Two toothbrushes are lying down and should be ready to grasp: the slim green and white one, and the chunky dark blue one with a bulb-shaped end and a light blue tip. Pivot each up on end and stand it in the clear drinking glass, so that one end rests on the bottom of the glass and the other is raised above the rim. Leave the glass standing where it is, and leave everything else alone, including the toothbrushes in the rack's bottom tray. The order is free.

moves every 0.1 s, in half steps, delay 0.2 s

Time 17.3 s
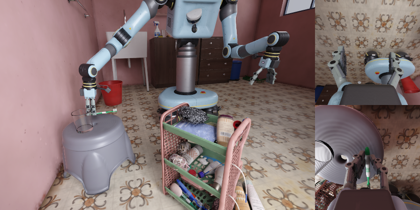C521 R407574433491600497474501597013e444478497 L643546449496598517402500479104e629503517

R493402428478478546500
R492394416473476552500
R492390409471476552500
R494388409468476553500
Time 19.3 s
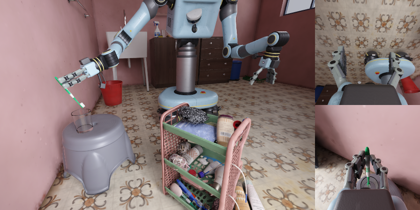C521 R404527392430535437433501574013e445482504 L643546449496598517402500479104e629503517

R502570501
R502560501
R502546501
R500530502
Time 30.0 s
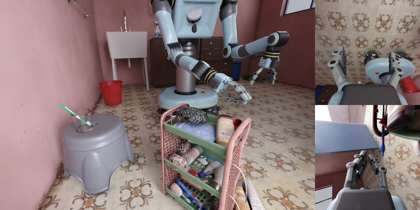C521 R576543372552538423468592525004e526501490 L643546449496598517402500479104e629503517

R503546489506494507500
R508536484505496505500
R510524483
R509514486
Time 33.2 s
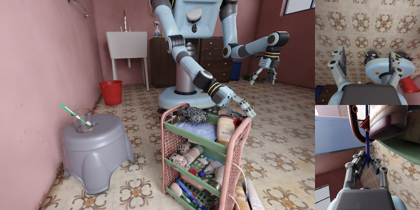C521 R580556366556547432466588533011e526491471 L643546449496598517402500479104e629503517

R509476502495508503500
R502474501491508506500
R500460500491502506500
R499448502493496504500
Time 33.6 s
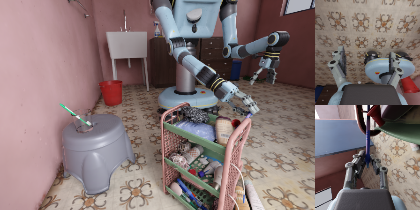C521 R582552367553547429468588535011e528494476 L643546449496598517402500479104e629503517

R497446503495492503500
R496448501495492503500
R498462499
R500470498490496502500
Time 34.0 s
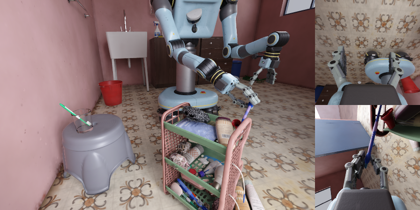C521 R582544368553548430466588534014e528496482 L643546449496598517402500479104e629503517

hold
hold
hold
hold
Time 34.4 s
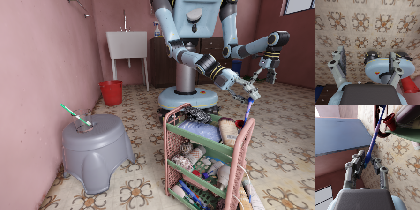C521 R581541368554548431466588534015e527497482 L643546449496598517402500479104e629503517

R500492500493498504500
hold
hold
R502492500500506492500
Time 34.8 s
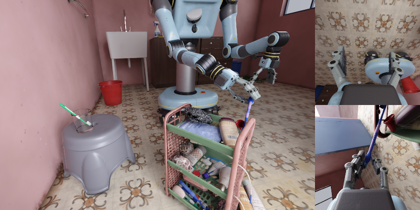C521 R581540368554548431466588534015e527497482 L643546449496598517402500479104e629503517

R502492500510512481500
R502494501515516476500
R501496504517516475500
R500496502517516475500
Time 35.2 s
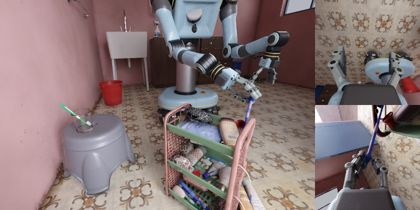C521 R582540367554547430476588541013e527497482 L643546449496598517402500479104e629503517

R499498502515514478500
R495500503509508486500
R487500505
R485500506
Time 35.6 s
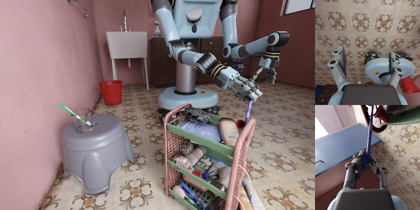C521 R582539367554546430496585553010e527497482 L643546449496598517402500479104e629503517

R489500507
R495504503
hold
hold
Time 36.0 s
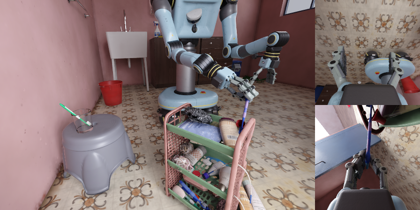C521 R579539368555546430498585553010e526498484 L643546449496598517402500479104e629503517

hold
R499492502
R495484505
R493478506
R492474508
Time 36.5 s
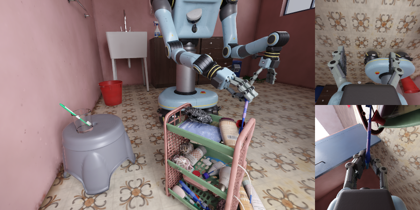C521 R579539368554546430497585553010e525498484 L643546449496598517402500479104e629503517

R490468511
R490458511
R488452511
R486452512
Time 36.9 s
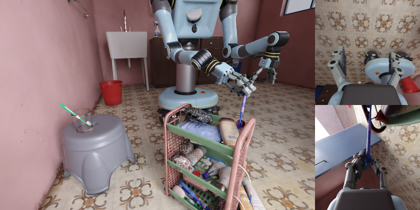C521 R577534370554546430497585553010e525500487 L643546449496598517402500479104e629503517

R486458510
R488470509
R493484506500500500500
hold
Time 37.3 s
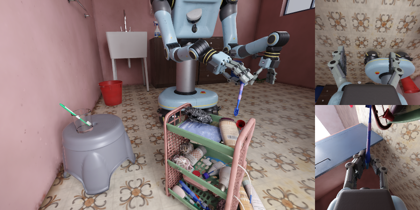C521 R574524373554546430497585553010e524501491 L643546449496598517402500479104e629503517

hold
hold
hold
R470496505499486515500
R435494512499472529500
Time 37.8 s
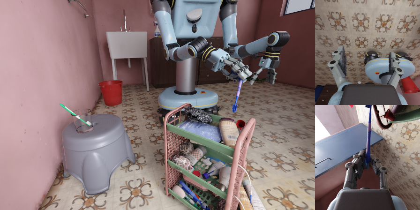C521 R574523373554546430497585553010e524501491 L643546449496598517402500479104e629503517

R404490519498458542500
R389490525495450548500
R379488525496446552500
R375488526498446552500
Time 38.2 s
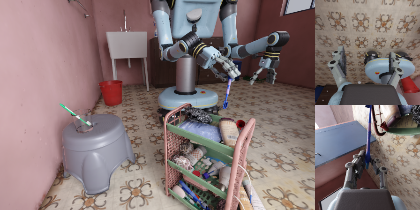C521 R562522376556556439473582550010e513502488 L643546449496598517402500479104e629503517

R371486527498444552500
R369484528498444552500
R367484528498444552500
R365484529498444552500
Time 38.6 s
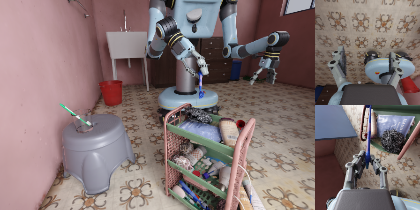C521 R536519381552575458429565528010e491498481 L643546449496598517402500479104e629503517

R363484529500442551500
R363482529500442549500
R363480529502444549500
R361480529502444549500
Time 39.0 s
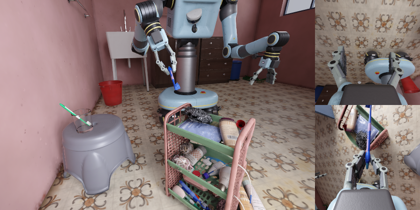C521 R508516387534590475406534493010e474490476 L643546449496598517402500479104e629503517

R361480528502444549500
R363480527503442547500
R363478527505442548500
R362478525506442550500
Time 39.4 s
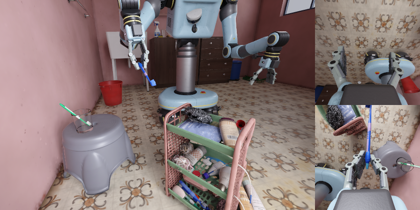C521 R479512393510598484411501455010e460482476 L643546449496598517402500479104e629503517

R364480523506442550500
R365480522508442550500
R369482519510442549500
R374484516512444549500
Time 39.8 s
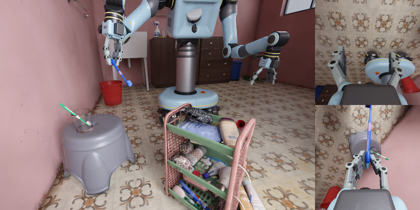C521 R451508398481597486441478422010e447473482 L643546449496598517402500479104e629503517

R382488514512444549500
R390494512512444551500
R400502510514444550500
R409512508516442548500
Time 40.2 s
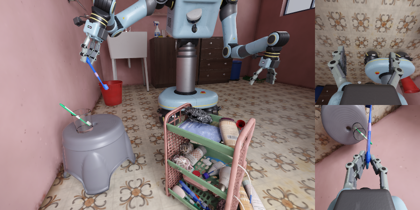C521 R427505401458589482480472406010e434462491 L643546449496598517402500479104e629503517

R423522506517442545500
R441532504516444539500
R466542504510460526500
R484544504505478513500
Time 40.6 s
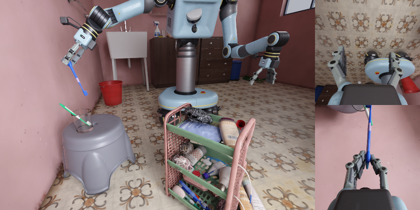C521 R405507403438571467534486407010e426451499 L643546449496598517402500479104e629503517

R497530503
hold
hold
hold
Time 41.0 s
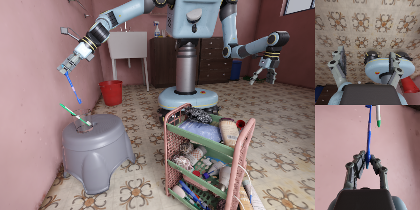C521 R400516403437565458553496415010e427453502 L643546449496598517402500479104e629503517

hold
hold
R495516497501500498500
R494532493503500495500
R496550493502502493500
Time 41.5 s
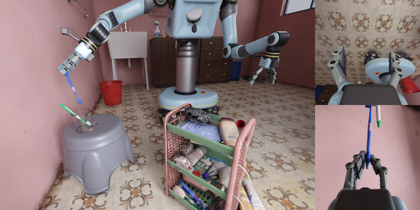C521 R400516403437565458552496415010e427453502 L643546449496598517402500479104e629503517

R497556495
R498560499501500498500
R500560500
R502558501
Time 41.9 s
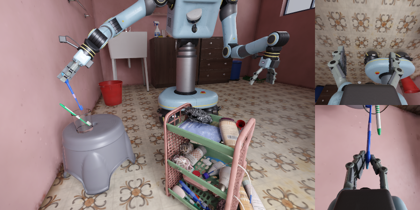C521 R399525402439568460551496414010e433465502 L643546449496598517402500479104e629503517

R502556501
R500546502
R500536502
R500522500
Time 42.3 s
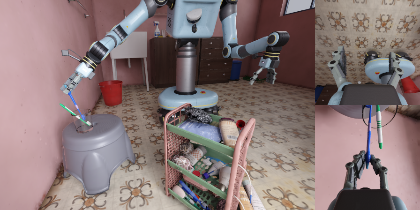C521 R399538401439569460552496414010e440475500 L643546449496598517402500479104e629503517

R500514500500500500533
R500506500
hold
hold
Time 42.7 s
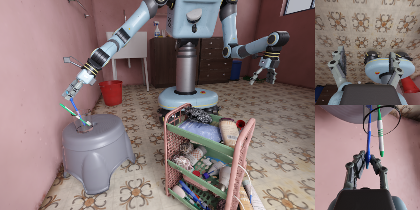C521 R399544401439569460552496414014e443479499 L643546449496598517402500479104e629503517

hold
hold
hold
hold
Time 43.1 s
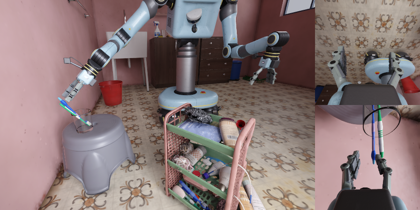C521 R399544401439569460552496414043e444479499 L643546449496598517402500479104e629503517

R508488506
R515476511
R522462515
R527450518
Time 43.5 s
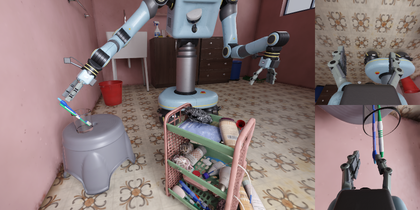C521 R399544401439569460552496414043e443478500 L643546449496598517402500479104e629503517

R532436521500500500500
R530426522
R520418514
R508414506
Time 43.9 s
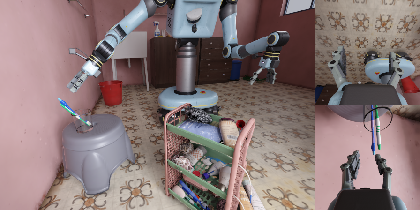C521 R405535405439569460552496415043e436471505 L643546449496598517402500479104e629503517

R500424502
R500442500
R500468498
hold
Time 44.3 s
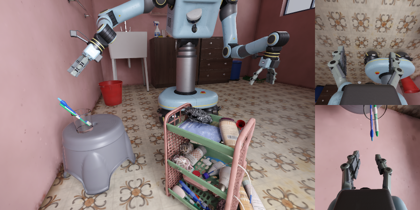C521 R408518408439568460552496415043e425449503 L643546449496598517402500479104e629503517

hold
R500498500
hold
hold
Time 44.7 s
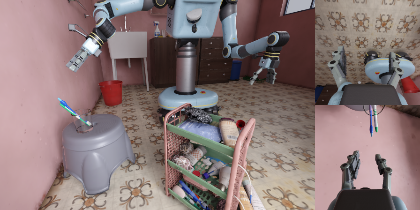C521 R408513407439569460552496415043e423441500 L643546449496598517402500479104e629503517

hold
hold
hold
hold
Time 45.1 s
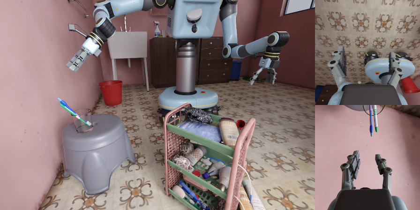C521 R408512407439569460552496415043e423441500 L643546449496598517402500479104e629503517

hold
hold
hold
hold
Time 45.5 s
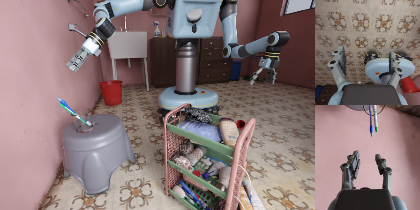C521 R408512407439569460552496415043e423441500 L643546449496598517402500479104e629503517

done
